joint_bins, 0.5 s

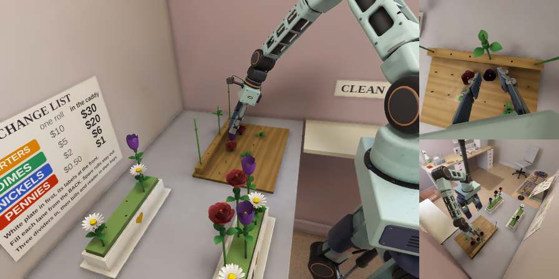R joints 65 51 26 95 5 28 -74, 503 -343 91, 38 14 -91, 34 -94 0, 46. Torso joints 413. Base. Camera 252 527 615, 32 -78 -54, -94 -33 -8

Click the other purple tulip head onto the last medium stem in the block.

126 141 126 125 126 119 125 86 128 128 128 128
